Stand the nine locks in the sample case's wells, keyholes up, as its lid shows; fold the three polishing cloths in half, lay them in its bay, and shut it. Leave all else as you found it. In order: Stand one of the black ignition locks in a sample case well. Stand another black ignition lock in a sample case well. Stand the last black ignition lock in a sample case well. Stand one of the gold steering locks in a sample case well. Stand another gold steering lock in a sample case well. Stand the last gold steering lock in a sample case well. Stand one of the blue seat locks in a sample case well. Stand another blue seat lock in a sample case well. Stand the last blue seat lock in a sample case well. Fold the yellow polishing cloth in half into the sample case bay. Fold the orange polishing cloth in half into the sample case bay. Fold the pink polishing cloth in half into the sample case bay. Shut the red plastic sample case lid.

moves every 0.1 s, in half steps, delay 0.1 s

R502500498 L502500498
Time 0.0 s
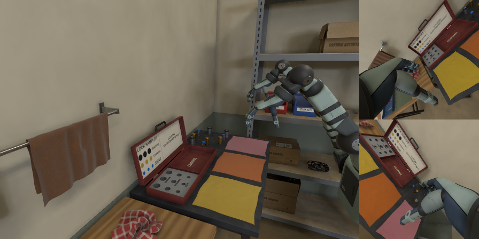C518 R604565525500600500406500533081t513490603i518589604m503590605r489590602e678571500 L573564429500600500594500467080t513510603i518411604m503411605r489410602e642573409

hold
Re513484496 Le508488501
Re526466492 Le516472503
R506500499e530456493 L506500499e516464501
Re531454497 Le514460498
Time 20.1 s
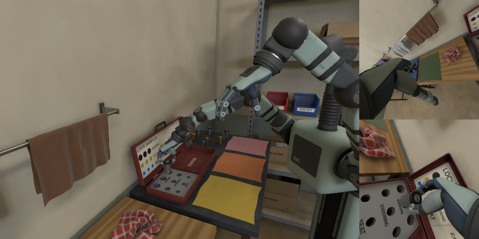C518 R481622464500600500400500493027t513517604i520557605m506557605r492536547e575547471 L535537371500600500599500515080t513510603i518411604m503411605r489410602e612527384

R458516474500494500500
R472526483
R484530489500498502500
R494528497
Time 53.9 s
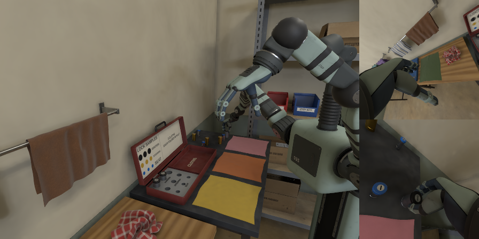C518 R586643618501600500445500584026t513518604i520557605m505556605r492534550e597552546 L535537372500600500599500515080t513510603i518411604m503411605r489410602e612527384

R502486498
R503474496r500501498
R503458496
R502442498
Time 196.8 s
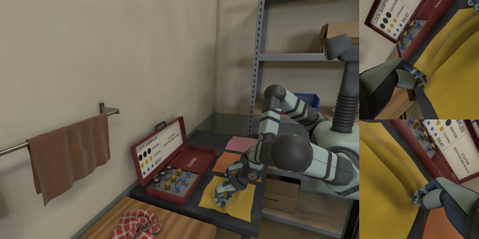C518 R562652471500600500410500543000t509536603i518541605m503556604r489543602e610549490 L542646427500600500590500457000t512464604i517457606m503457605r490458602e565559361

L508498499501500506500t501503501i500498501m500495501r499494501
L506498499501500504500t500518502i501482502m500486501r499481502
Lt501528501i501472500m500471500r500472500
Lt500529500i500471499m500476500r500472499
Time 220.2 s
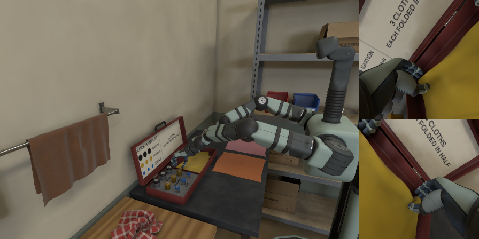C518 R521648548486599507411484543026t512520605i518559605m503558605r489559603e613570537 L497648506485599507589516457026t512480604i517441605m503442605r490441603e566574441

R500484500 L502482498
R500478500 L502476500
R500468500 L502468500
R500464502 L506464499
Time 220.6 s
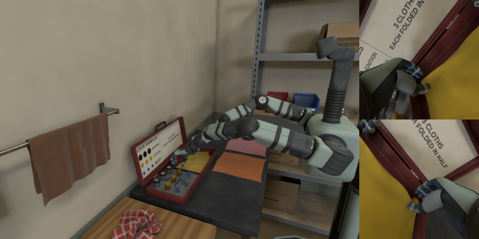C518 R521645548486599506411484543026t512520605i518559605m503558605r489559603e613569536 L497645506485599507589516457026t512480604i517441605m503442605r490441603e567572441

R504460499500500498500 L511462496498500498500
R511460496 L513460494
R519464493499500496500 L518462491499500496500
R524466492497500493500e513480506 L524466490497500493500
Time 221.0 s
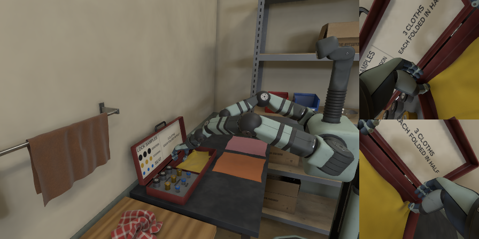C518 R521637548487599507411485543026t512520605i518559605m503558605r489559603e615564536 L499637505486599506589515457026t512480604i517441605m503442605r490441603e568567439

R524470488497500493500 L526470488497500493500
R524474490497500493500 L524474488497498493500
R522476492497500495500 L520478491497500495500
R517480493497500495500 L517482493497500495500e501496494
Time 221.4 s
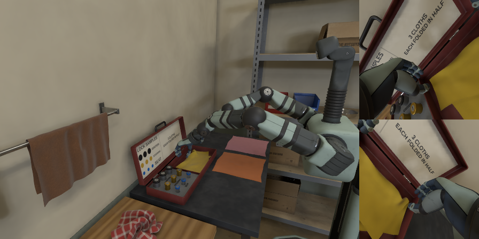C518 R526630546491600504410490543026t512520605i518559605m503558605r489559603e618558537 L504630503491600504590510458026t512480604i517441605m503442605r490441603e570561436

R513488494 L511484494e499500496
R509492497 L507492495
hold
hold
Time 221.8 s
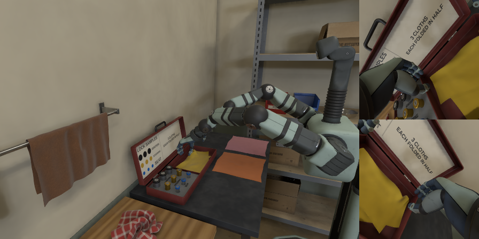C518 R529627545493600503410493543026t512520605i518559605m503558605r489559603e620555537 L506627501493600503590507457026t512480604i517441605m503442605r490441603e570559435

hold
R502498498 L504502501t500497500i500503500m500502500r500505499
L504506499500498498500t500496500i500504500m500504500r500506499
L502514498t500496500
L500520498498496498500t500496500i500504500m500504500r500505500
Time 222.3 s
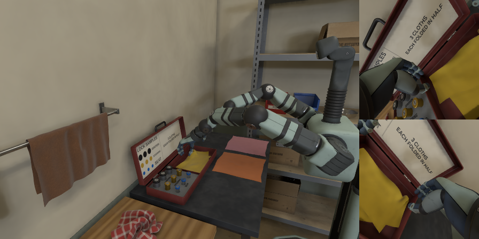C518 R529627545494600503410493543026t512520605i518559605m503558605r489559603e620555537 L506628501494600503591507458022t513478604i517443605m503443605r490445602e570559435

L503526496498492498500t500497500i500504500m500504500r500504500
L503532496498492498500t500497500i500504500m500504500r500504500
L502536498499492496500t500496500i500504500m500504500r500504500
L502534498499492496500i500504500m500504500
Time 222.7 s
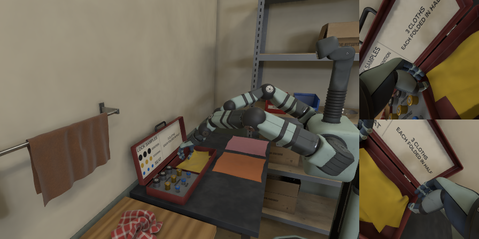C518 R529627545494600503410493543026t512520605i518559605m503558605r489559603e620555537 L506634501496600502592504462014t513475604i517448605m503448605r490450602e569562437

L503532496498492498500t500496500i500504500m500504500
L501528496498492498500t500496500
L503526496498494498500t500498499m500501500
L502524498498496498500t501489496i500506498m500503499
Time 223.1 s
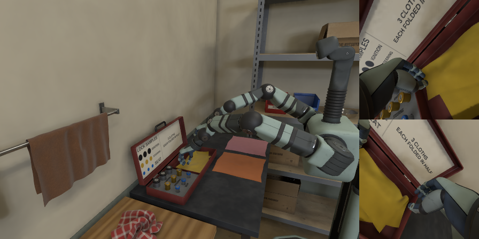C518 R529627545494600503410493543026t512520605i518559605m503558605r489559603e620555537 L506642500499600500595501468005t513470604i517452605m503453605r490453602e568567440

L502520498t500499500i500501500m500501500
L502518498500498500500t500494499i500503499
L502516498t501488495i500507497m500503498
L502512498t500503501i500499500m500499500
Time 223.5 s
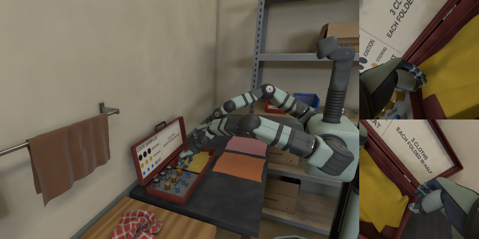C518 R529627545494600503410493543026t512520605i518559605m503558605r489559603e620555537 L506647500500600500595500470000t513466603i517455605m503454605r490453602e568570441

L504510499t500504502i500498501m500499501
L504508499
L502504500
L502502500t500501500
